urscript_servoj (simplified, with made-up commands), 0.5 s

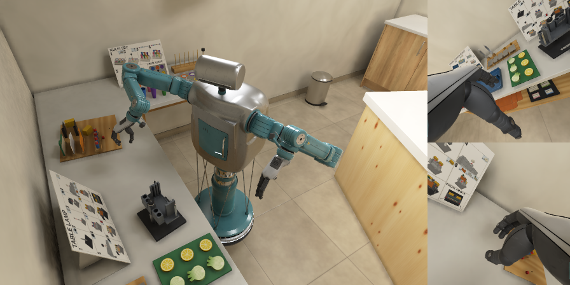R joints 124 58 -109 128 66 -95 105, 467 -293 215, 0 0 -100, 78 -62 0, 39, tips 15 20 124, 24 74 125, 6 74 125. L joints 133 110 -81 136 95 -94 27, 309 420 302, 0 0 -100, -100 0 0, 96, tips 15 12 123, 21 -106 124, 4 -106 125. Torso joints 284. Base. Camera 992 698 1129, -59 -47 -66, -65 76 3
right: servoj([2.1566, 1.0181, -1.8996, 2.2299, 1.1602, -1.6535, 1.8401])
right: rq_move(151)
right: set_thumb([0.015, 0.020, 0.124])
right: set_index([0.024, 0.074, 0.125])
right: set_middle([0.006, 0.074, 0.125])
left: servoj([2.3168, 1.9113, -1.4216, 2.3731, 1.6582, -1.6339, 0.4659])
left: rq_move(0)
left: set_thumb([0.015, 0.012, 0.123])
left: set_index([0.021, -0.106, 0.124])
left: set_middle([0.004, -0.106, 0.125])
set_torso([0.284])
set_base([0.000, 0.000, 0.0000])

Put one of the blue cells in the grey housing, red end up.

right: servoj([2.0620, 1.4020, -1.9470, 2.1134, 0.9838, -1.2917, 1.2794])
right: rq_move(150)
right: set_thumb([0.015, 0.019, 0.124])
right: set_index([0.024, 0.074, 0.126])
left: servoj([2.3166, 1.9117, -1.4225, 2.3719, 1.6574, -1.6332, 0.4644])
set_base([0.000, 0.000, 0.0002])
